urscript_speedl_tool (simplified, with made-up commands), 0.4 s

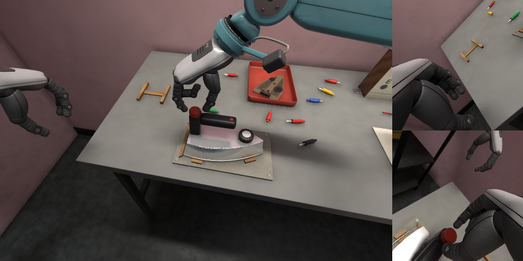R -2 275 291, 1 100 0, -100 1 0, 18, tips 14 24 124, 15 70 125, 7 44 73. L -280 268 246, 0 100 0, -23 0 -97, 38, tips 15 -20 124, 23 -73 125, 6 -73 126. Base. Camera 1209, 0 77 63, 100 0 0

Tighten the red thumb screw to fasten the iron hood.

right: speedl(in_tool([0.001, 0.000, 0.000, 0.01, 0.00, -2.05]), a=5)
right: rq_move(208)
right: set_thumb([0.000, 0.000, 0.000])
right: set_index([0.000, 0.000, 0.000])
right: set_middle([0.000, 0.000, 0.000])
left: speedl(in_tool([0.000, 0.000, 0.000, 0.00, 0.00, 0.00]), a=5)
left: rq_move(154)
left: set_thumb([0.000, 0.000, 0.000])
left: set_index([0.000, 0.000, 0.000])
left: set_middle([0.000, 0.000, 0.000])
set_base([0.000, 0.000, 0.000])
